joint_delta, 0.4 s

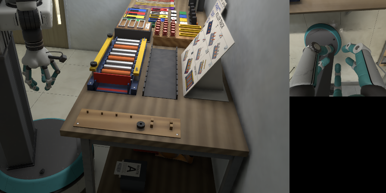R joints 82 23 141 2 16 84, 110 -321 877, 1 0 -100, -98 -21 -1, 46, tips 0 -31 146, 29 -10 147, 18 25 146, -18 25 146, -29 -10 147. Torso joints 728. Base. Camera 221 -1242 1425, 26 78 -56, 96 -27 6

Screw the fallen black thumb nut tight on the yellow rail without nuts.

R588677462523358387499t500500500i500500500m500500500r500500500l500500500 B500500500
